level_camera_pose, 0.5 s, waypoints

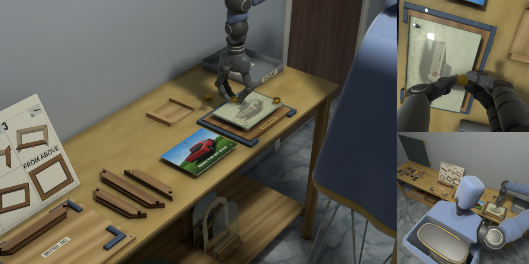R 128 1185 1969, 0 100 1, -88 0 48, 16, tips 0 -23 176, 15 16 178, -15 14 179. Base. Camera 1253, 0 56 83, 100 0 0
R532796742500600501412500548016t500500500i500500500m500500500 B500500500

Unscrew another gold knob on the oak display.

R532796742500600501401500514000t500515495i500489496m500487494
